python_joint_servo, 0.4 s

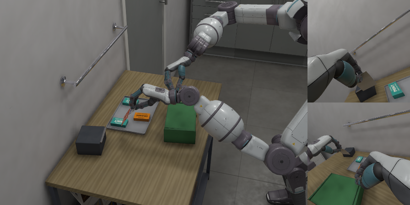R joints 99 51 -81 115 45 -44 96, 742 -23 151, 5 67 -74, 100 -7 0, 0, tips 21 49 153, 30 64 154, 6 63 154. L joints 62 25 -25 101 4 -45 30, 929 159 193, 69 -9 -72, -71 9 -70, 0, tips 22 -49 152, 30 -65 154, 6 -66 154. Torso joints 421. Base. Camera 862 1434 1128, -1 -81 -59, -100 3 -2
right.servo_j([1.722, 0.883, -1.411, 2.013, 0.785, -0.762, 1.681])
right.gripper.move(0.000)
right.move_thumb(0.021, 0.049, 0.153)
right.move_index(0.030, 0.064, 0.154)
right.move_middle(0.006, 0.063, 0.154)
left.servo_j([1.090, 0.437, -0.437, 1.769, 0.074, -0.790, 0.532])
left.gripper.move(0.000)
left.move_thumb(0.022, -0.049, 0.152)
left.move_index(0.030, -0.065, 0.154)
left.move_middle(0.006, -0.066, 0.154)
torso.move(0.421)
base.move(0.000, 0.000, 0.000)

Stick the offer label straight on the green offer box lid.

right.servo_j([1.722, 0.883, -1.411, 2.013, 0.783, -0.764, 1.682])
right.move_thumb(0.021, 0.051, 0.152)
right.move_index(0.030, 0.061, 0.153)
left.servo_j([0.928, 0.435, -0.419, 2.032, -0.036, -0.895, 0.573])
left.move_thumb(0.023, -0.057, 0.150)
left.move_index(0.029, -0.058, 0.151)
left.move_middle(0.006, -0.062, 0.152)
